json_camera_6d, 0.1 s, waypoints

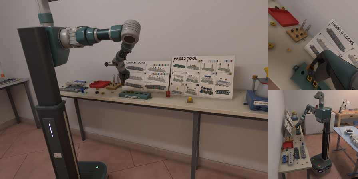R -86 -54 1308, 8 95 31, 22 -32 92, 6, tips 15 31 124, 16 59 126, 6 45 63, -10 42 56, -22 41 51. Base. Camera 457, -8 -95 -31
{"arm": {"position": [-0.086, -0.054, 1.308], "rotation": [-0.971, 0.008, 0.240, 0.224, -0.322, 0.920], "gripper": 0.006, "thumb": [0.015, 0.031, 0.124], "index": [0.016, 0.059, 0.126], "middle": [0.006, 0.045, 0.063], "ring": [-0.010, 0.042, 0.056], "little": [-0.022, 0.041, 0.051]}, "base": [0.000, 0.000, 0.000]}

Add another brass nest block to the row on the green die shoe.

{"arm": {"position": [-0.030, -0.040, 1.277], "rotation": [-0.930, -0.038, 0.365, 0.357, -0.319, 0.878], "gripper": 0.000, "thumb": [0.016, 0.043, 0.120], "index": [0.017, 0.047, 0.121], "middle": [0.006, 0.045, 0.063], "ring": [-0.011, 0.042, 0.056], "little": [-0.021, 0.041, 0.051]}, "base": [0.000, 0.000, 0.000]}
